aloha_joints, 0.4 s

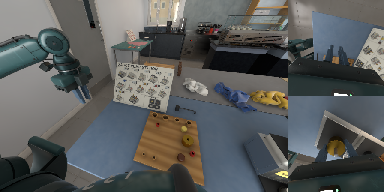R joints 116 77 -117 93 -84 88 -22, 426 -470 170, 0 0 -100, 59 -80 0, 52. L joints 120 83 -98 123 106 -106 -49, 327 352 261, 0 0 -100, 100 -4 0, 17. Torso joints 360. Base. Camera 111 26 519, 74 24 -63, 30 -95 0
[2.086, 1.441, -1.704, 2.155, 1.843, -1.845, -0.861, 0.16, 2.030, 1.350, -2.041, 1.631, -1.473, 1.543, -0.380, 0.47, 0.360, 0.000, 0.000, 0.000]

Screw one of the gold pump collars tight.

[2.093, 1.437, -1.698, 2.149, 1.852, -1.855, -0.860, 0.16, 2.117, 1.342, -2.134, 1.634, -1.454, 1.533, 0.451, 0.41, 0.355, 0.000, 0.000, 0.000]
